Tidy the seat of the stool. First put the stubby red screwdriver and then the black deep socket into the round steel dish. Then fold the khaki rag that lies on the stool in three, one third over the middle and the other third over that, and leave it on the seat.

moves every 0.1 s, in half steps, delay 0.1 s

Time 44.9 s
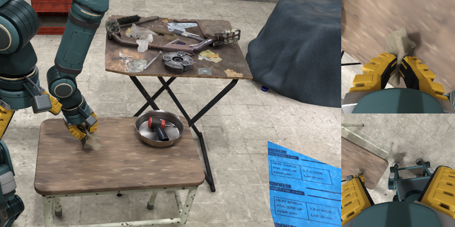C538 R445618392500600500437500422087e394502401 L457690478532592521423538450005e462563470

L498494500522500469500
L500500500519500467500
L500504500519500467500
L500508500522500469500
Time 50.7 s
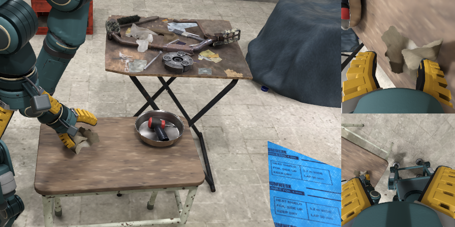C538 R445618392500600500437500422087e395502401 L454693478553577534435563458063e455576457

L510520506489500517500
L508514507491500514500
L505488503500500500500e506490507
L498460500509500484500e500482482
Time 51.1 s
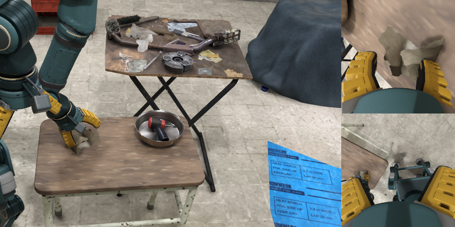C538 R445618392500600500437500423087e394502401 L456694479543586528428551454064e458572463

L495442497512500481500e500470471
L497442497510500488500
L500464498
hold
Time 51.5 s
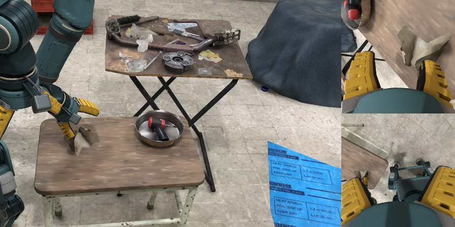C538 R445618392500600500437500422087e394502401 L455683478551579533433561457066e459566459

hold
L498500500500500498500
hold
hold
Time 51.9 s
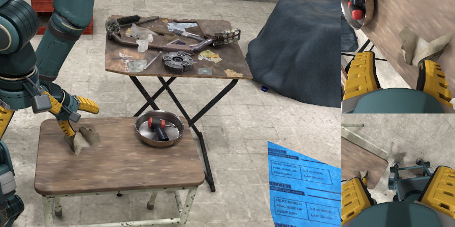C538 R445618392500600500437500422087e394502401 L455683478552579533434562457066e459565459

hold
L505496487505500495500
L511492473510500488500
L512496469511500485500
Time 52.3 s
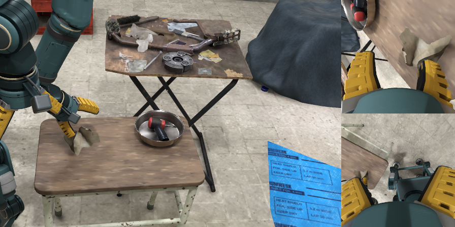C538 R445618392500600500437500422087e394502401 L456682476554576535436565459066e458565457

L511502473509498486500
L507518484504500491500
L505534495501500496500
L500540502
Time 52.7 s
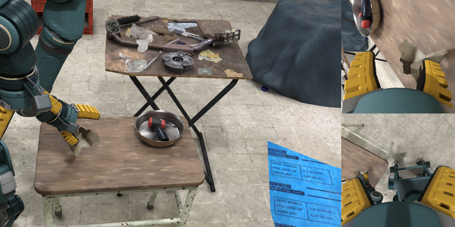C538 R445618392500600500437500422087e394502401 L458685472560570539442572462066e454571451

L500540500
L498536498e492532508
L498530500e494526510
L500520502499500504500
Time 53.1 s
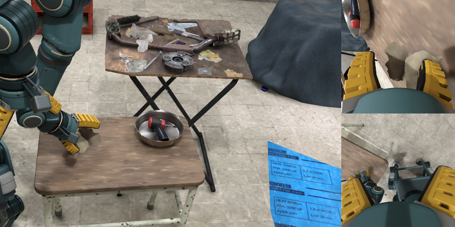C538 R445617392500600500437500422087e394502401 L458692472560569539442572462064e453577451

L503518503496500509500
L505520505491500516500
L508522507486500521500
L510526508483500526500
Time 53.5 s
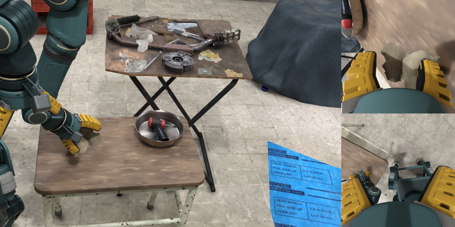C538 R445618392500600500437500422087e395502401 L458693472553577535435563458064e455575454

L510528508484500528500
L510526508484500528500
L512524508482500529500
L510522508482500529500
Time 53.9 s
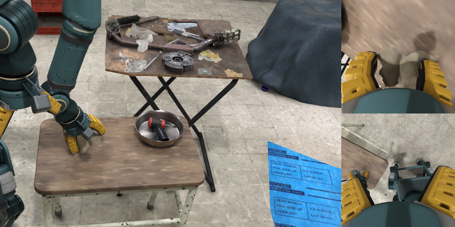C538 R445618392500600500437500422087e394502401 L460696473534591522423540450064e459569464

L510518508483500526497
L505514505489500517500
hold
hold
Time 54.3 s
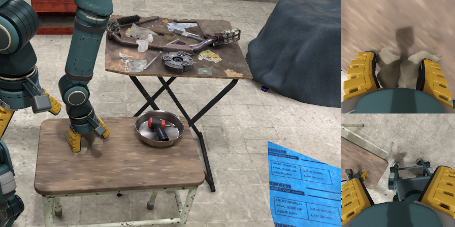C538 R445618392500600500437500422087e394502401 L461697474518598511418521446064e462566473

hold
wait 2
L500494502503500495500e500500502
L498482502505502495500e502488502
L498472502e504478499
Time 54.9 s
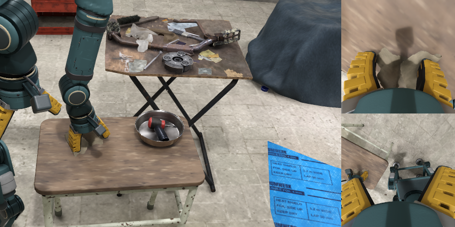C538 R445618392500600500437500422087e394502401 L461697474518598512418522447064e462566474

L497470503e505474503
L492482518498500500500e506482517
L486496532498498502500e505494532
L487504523499498504500
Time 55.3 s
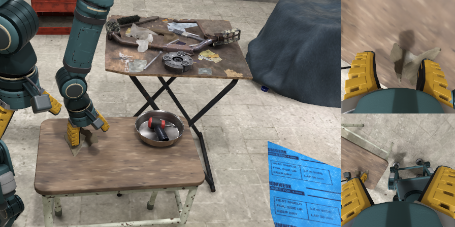C538 R445618392500600500437500422087e394502401 L460692477519597513418523447065e463561477

hold
hold
L500500500
hold
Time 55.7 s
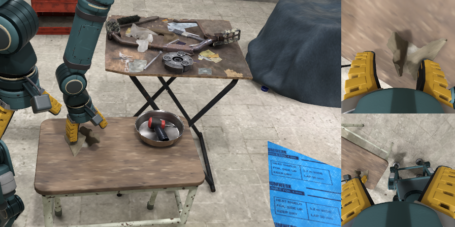C538 R445618392500600500437500423087e394502401 L458692479518598512418522447065e463561479

hold
L500514502497500505500
L500528502493500508500
L500532502495500507500
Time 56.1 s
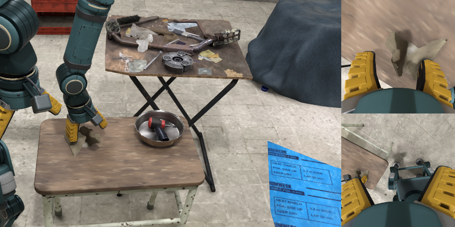C538 R445618392500600500437500422087e394502401 L458693479517598512418520447065e463562479

L500526500497500505500
L500514500
L500506500
hold
